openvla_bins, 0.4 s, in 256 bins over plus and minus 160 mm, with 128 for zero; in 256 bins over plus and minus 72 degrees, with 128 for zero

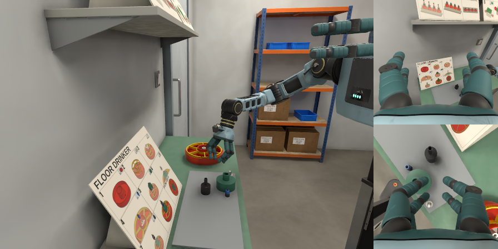R 129 140 982, -27 96 -2, -76 -21 62, 25, tips 19 -21 131, 19 21 131, -19 22 131, -19 -21 131. L 238 -150 423, -89 -7 45, 45 -30 84, 112, tips 19 66 131, 19 -66 131, -19 -66 131, -19 66 131. Base. Camera 560, -1 -95 -31

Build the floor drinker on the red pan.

142 155 70 128 103 119 58 128 128 128 128 128 128 128 128 128 128 128 128 128 128 128 128 128 128 255 128 128 128 128 128 128 128 128 128 128 128 128 128 128 128
